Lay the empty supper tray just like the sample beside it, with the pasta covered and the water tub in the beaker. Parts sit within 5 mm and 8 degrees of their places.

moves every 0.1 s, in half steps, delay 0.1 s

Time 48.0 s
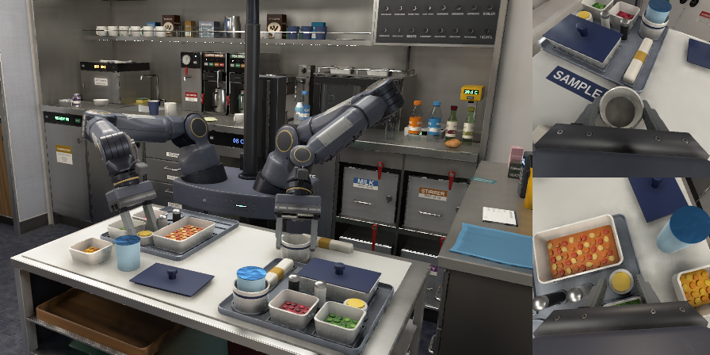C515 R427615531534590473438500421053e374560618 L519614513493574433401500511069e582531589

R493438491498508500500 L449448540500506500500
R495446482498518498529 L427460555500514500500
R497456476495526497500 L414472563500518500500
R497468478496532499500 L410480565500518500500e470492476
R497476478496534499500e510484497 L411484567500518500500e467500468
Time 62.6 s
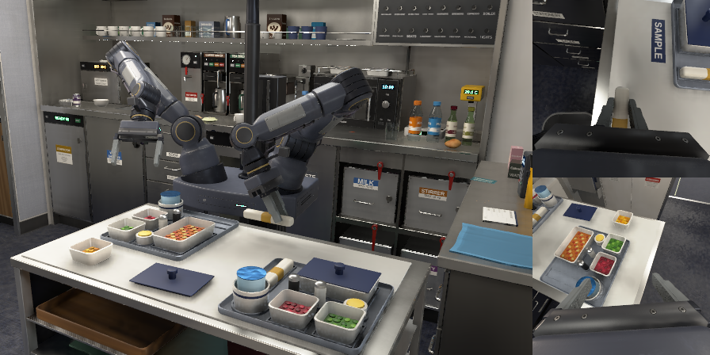C515 R409582583498576435400500503110e376512686 L507606546544586476453500412025e552526572

L408492546e422514467
L406490546e412502476
L403492544e404490490
L405496544e399482502
L411500543e402484510
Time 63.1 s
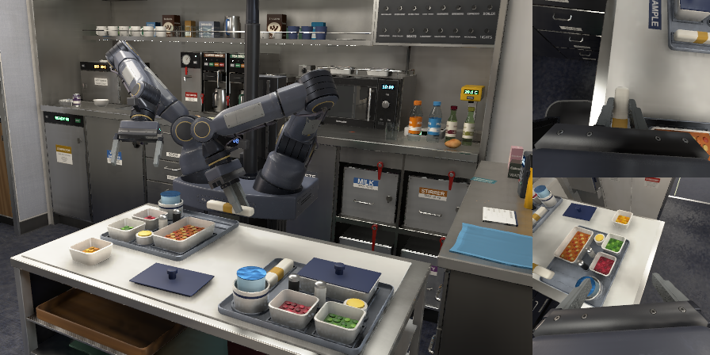C515 R409582583498576435400500503110e376512686 L484605556545586477453500412025e534527567

L432512534e421490511
L455522523e444504504
L479518511500502502500
L494508503
hold
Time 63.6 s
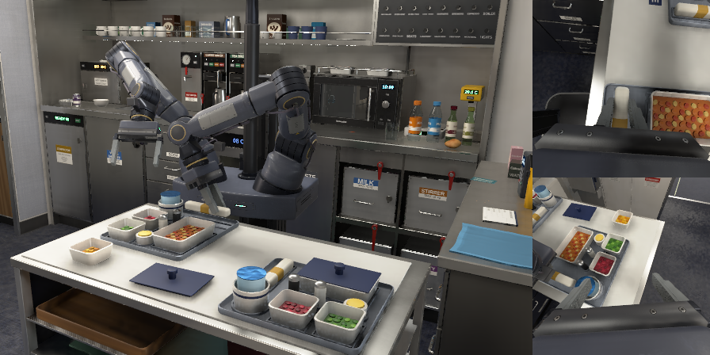C515 R409582583498576435400500503110e376512686 L470608562544587476453500412025e516525569

R502498502 L502500502
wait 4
R502498502
hold
hold
L502516502
R502498502 L504534499
L504536499
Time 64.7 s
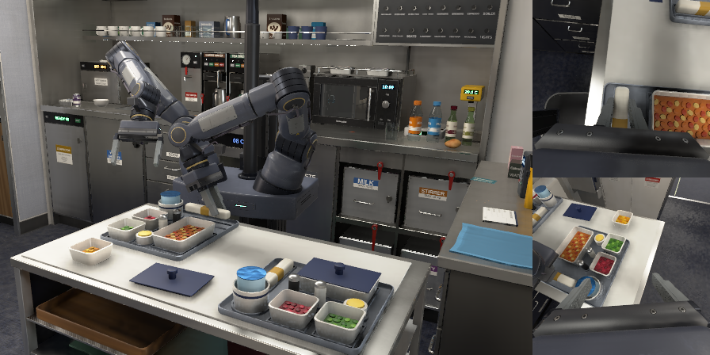C515 R409582583498576435400500503110e376512686 L471612562544587476453500412025e515527568

L502524500
L502512502
L502506502500500500517
hold
hold
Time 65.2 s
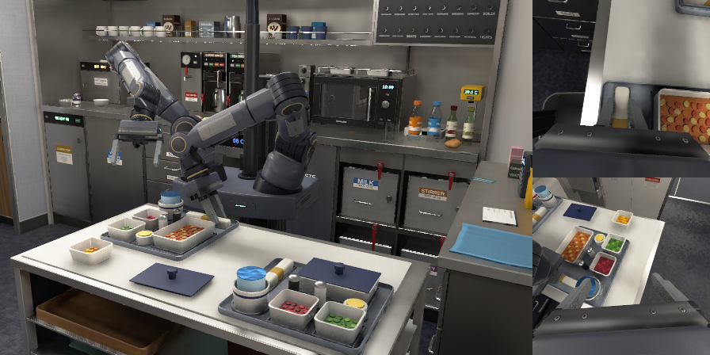C515 R409582583498576435400500503110e376512686 L471616562544587476452500412026e514529567

hold
hold
hold
L502494502
L496472503
L492448499500502500505
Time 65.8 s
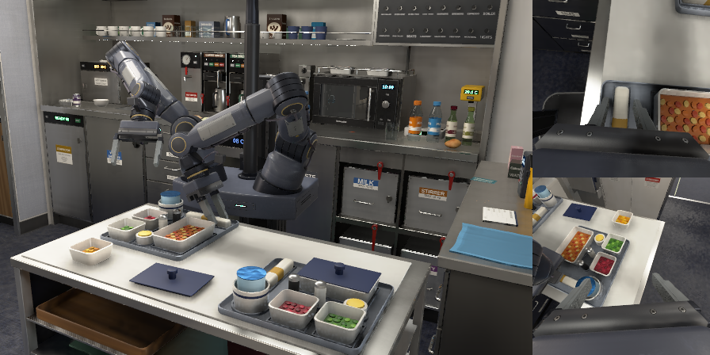C515 R409582583498576435400500503110e376512686 L471616562544587476452500412042e514529567

L484440474500510500500e509484509
L480446444500520500500
L478466420500528500500
L479480410500534500500
L480486404498538500500
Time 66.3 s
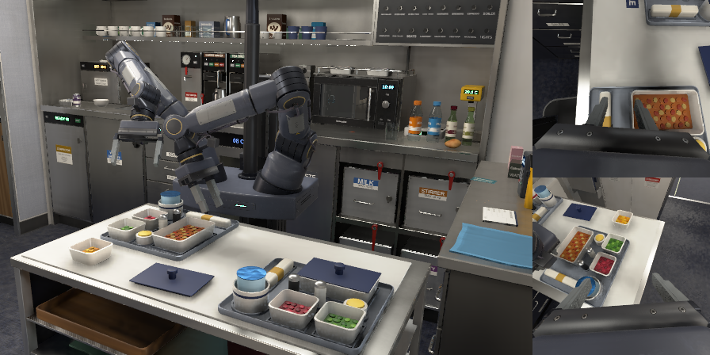C515 R409582583498576435400500503110e376512686 L466603552541587471442501419047e516525569

L480488406498538500500
L479488408498536500500e506520485
L479488408498536500500
L478488404498538502500
L478488406500538502500
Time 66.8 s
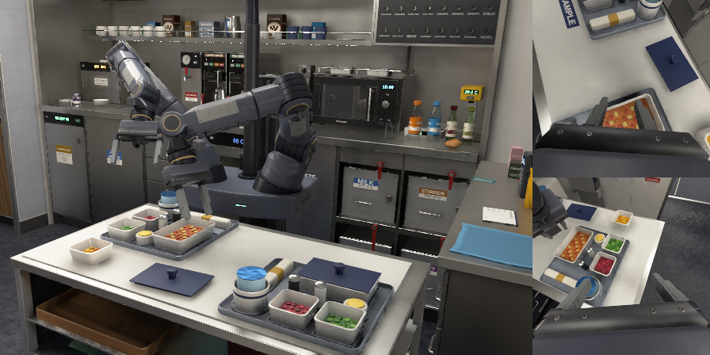C515 R409582582498576435400500503110e376512686 L460600524528587458416501445047e517530565

L476486406500538500500
L477488410498536500500
L477490408498536502500
L479494410498536502500
L483510428498524500500
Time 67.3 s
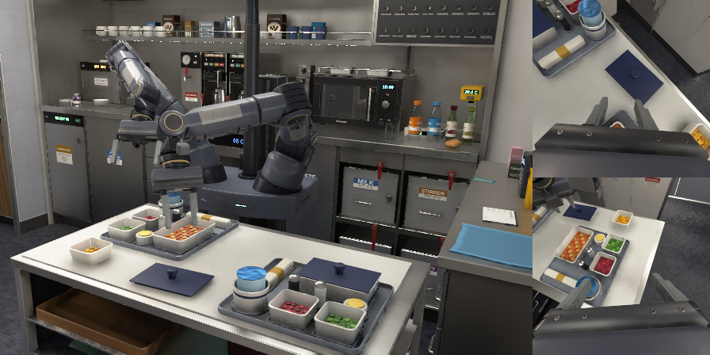C515 R409582583498576435400500503110e376512686 L454597502514587453404501473047e516536562

L491522449498512500500
L496520474
L499508492
hold
L500498502
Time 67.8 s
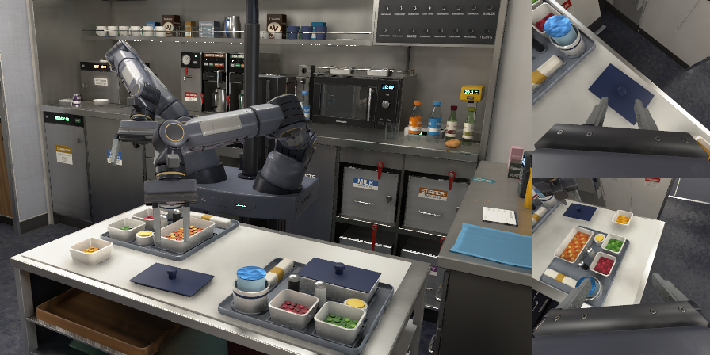C515 R409582582498576435400500503110e376512686 L452601490509587451401501484047e513542560

hold
hold
L504528485
L504556471
L505566467
L506554471500502500483
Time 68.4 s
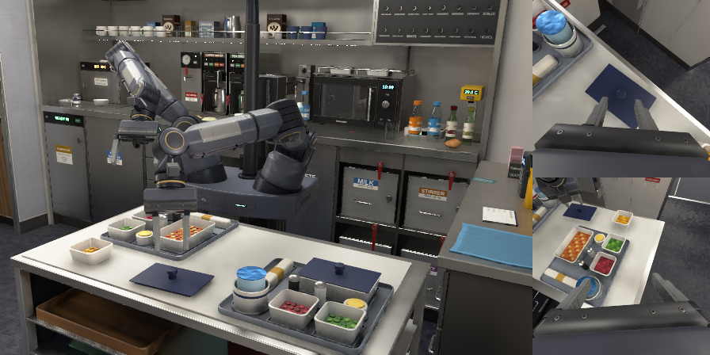C515 R409582583498576435400500503110e376512686 L452607486508587451401500484047e511546559

L507538481
L505520491
L504506497
L502500500
hold
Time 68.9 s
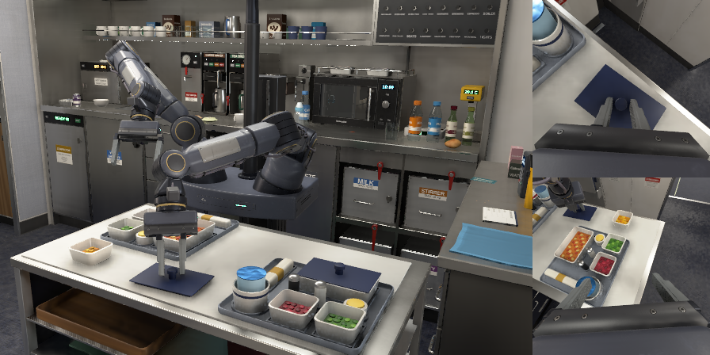C515 R409582583498576435400500503110e376512686 L453616481508587451401501485030e510552557

L500498502500500502486
hold
hold
hold
L501484506500500500493
L502456512500500500504
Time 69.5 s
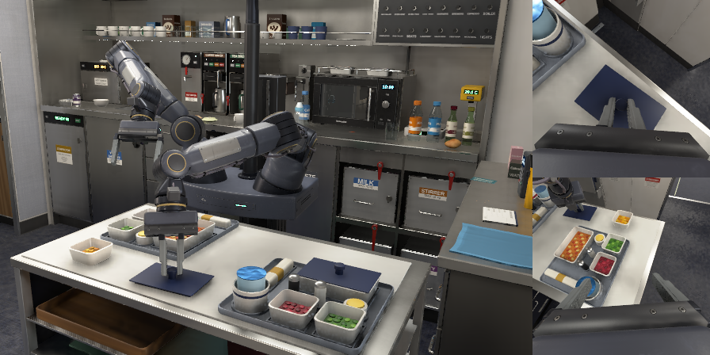C515 R409582583498576435400500503110e376512686 L453616481508587451401500485021e510552557

L501442520498506500500
L501446532500516500500
L501462538500526500500
L499472536500534500500
L499480535500538500500e551486501
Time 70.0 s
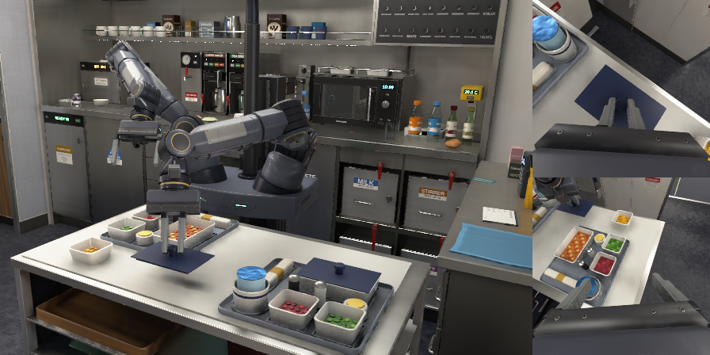C515 R409582583498576435400500503110e376512686 L452605487502587450400500495021e516544559

L497484535500540500500
L497488535500538500500
L498488539500538500500
L498488539500538502500
L498490539502538502500
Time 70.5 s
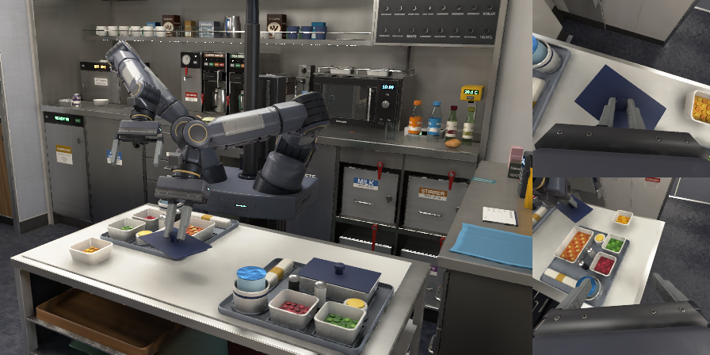C515 R409582582498576435400500503110e376512686 L451601497485586452405501530021e529539560

L498490539502538500500
L498490539500538500500
L498490539500540500500
L500492540500540500500
L500490540500538500500
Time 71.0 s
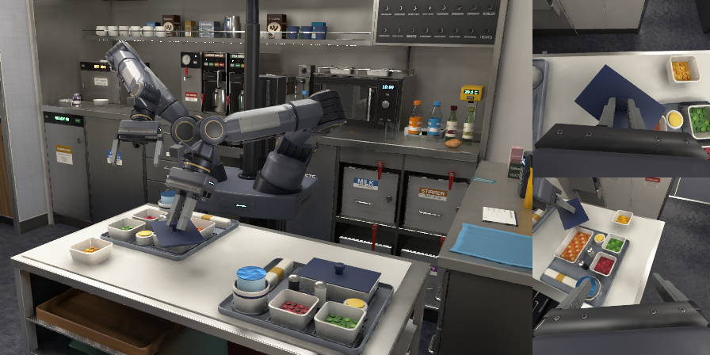C515 R409582583498576435400500503110e376512686 L450598507468587462424500564021e541539562

L500490540500536500500
L499490538500538500500
L498490541500540502500
L500490540500538502500
L500490542500538500500
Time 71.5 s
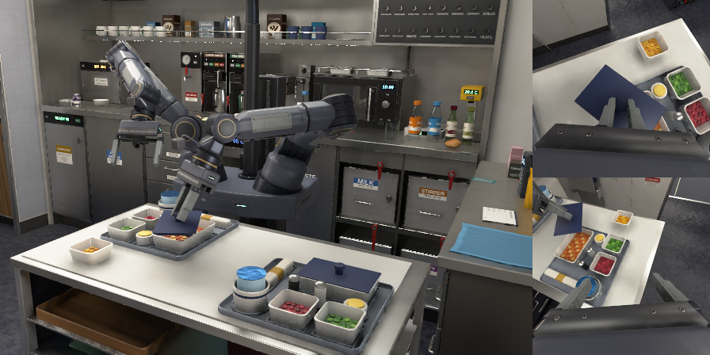C515 R409582582498576435400500503110e376512686 L450596517457586473448500585021e547541562

L500492542500538500500e518526495
L500494542502538500500
L502498542502538500500
L500500544500536500500
L502514542500528500500
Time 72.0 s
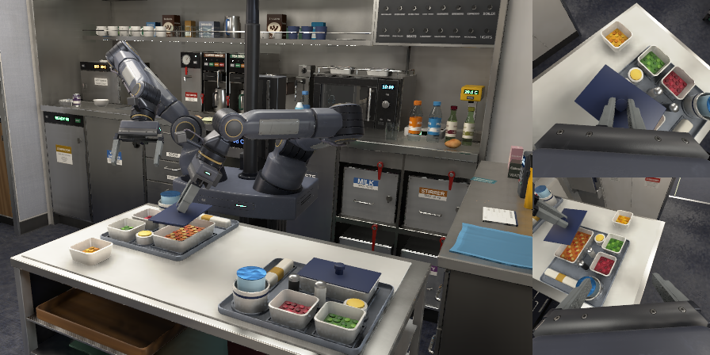C515 R409582582498576435400500503110e376512686 L450595527451587490480500598021e552546561

L501532538
L500534526500504500500
L502520512
hold
hold
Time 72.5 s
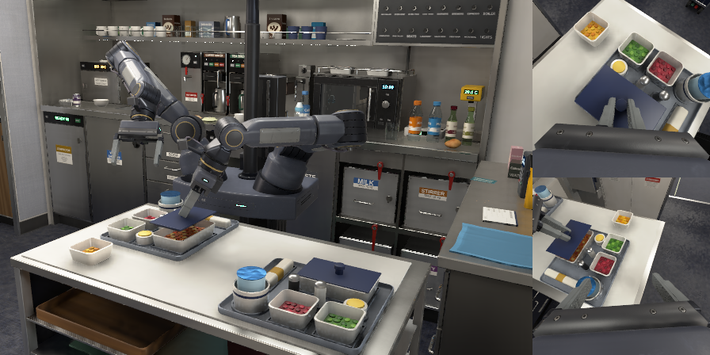C515 R409582582498576435400500503110e376512686 L450601535450587496493500600021e554550561

hold
L503514504
L503528504500502500500
L502530502
L500520502
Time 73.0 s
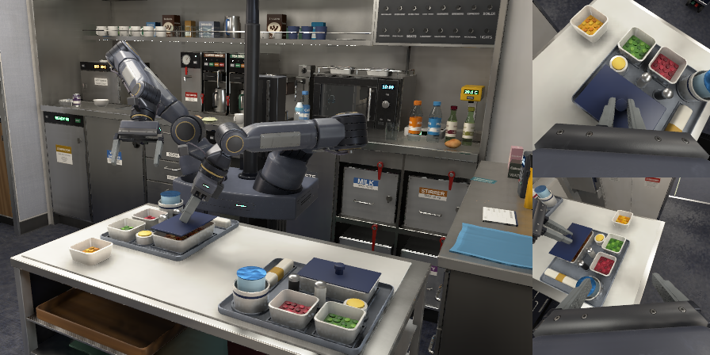C515 R409582582498576435400500503110e376512686 L450606535450587497494500600021e554552560

L500512502
L502506502500500500517
hold
hold
hold
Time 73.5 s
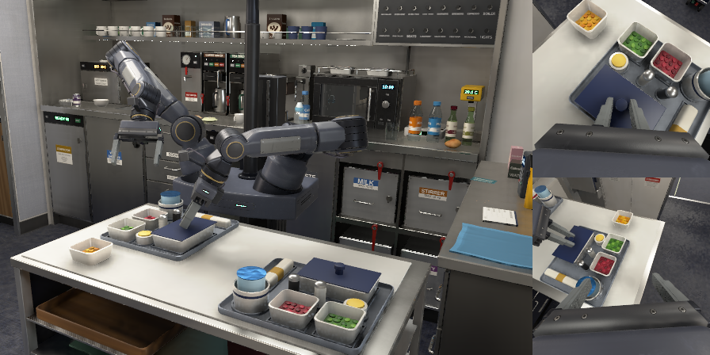C515 R409582583498576435400500503110e376512686 L450608535450587497494500600036e554553560

L502494502
L512472502
L529446504498500502540
L551428505499500506540
L570424506499500510540
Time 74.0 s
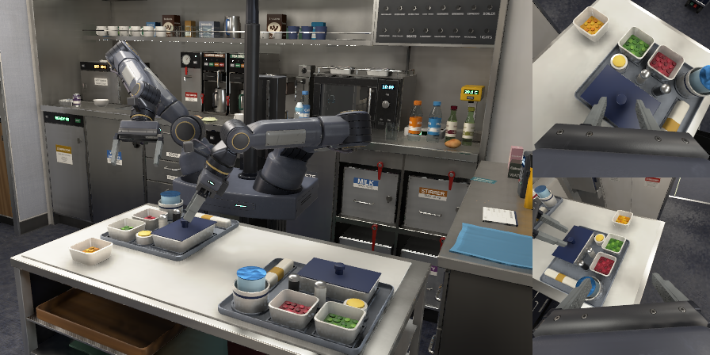C515 R409582582498576435400500503110e376512686 L454600535449586497494500600059e557550562

L582426506500500514540e584494549
L584434506498500516530e582506551
L574448506500500512500e567508545
L557462506
L533480503500500502500
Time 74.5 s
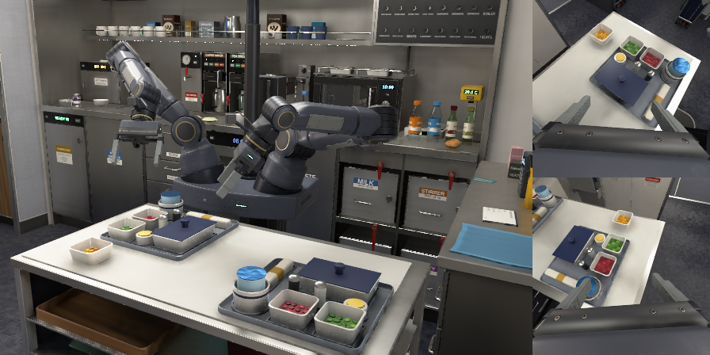C515 R409582582498576435400500503110e376512686 L476583537440580496493500600110e579548576

hold
L500500502
hold
hold
hold
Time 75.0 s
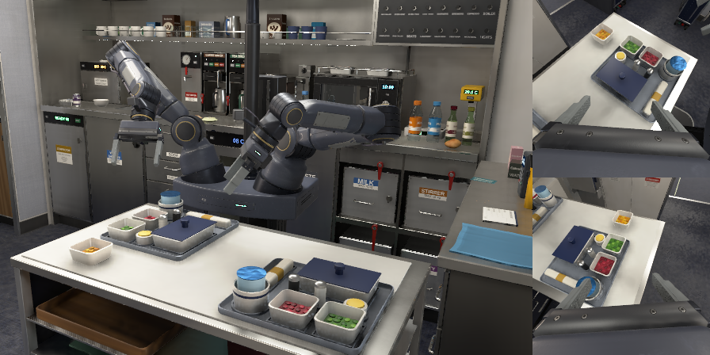C515 R409582582498576435400500503110e376512686 L477582537439580496493500600110e580548577

hold
hold
hold
hold
hold
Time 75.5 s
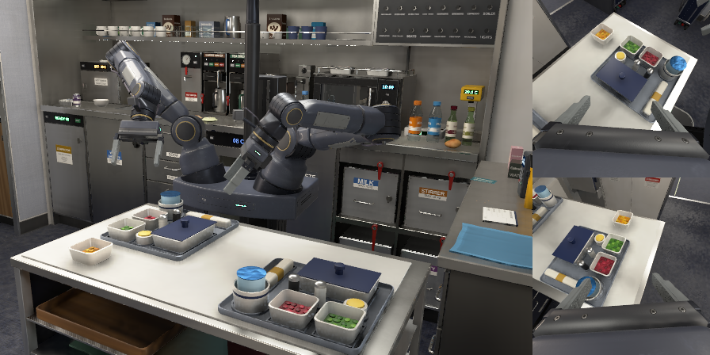C515 R409582582498576435400500503110e376512686 L477582537440580496493500600110e580548577

done
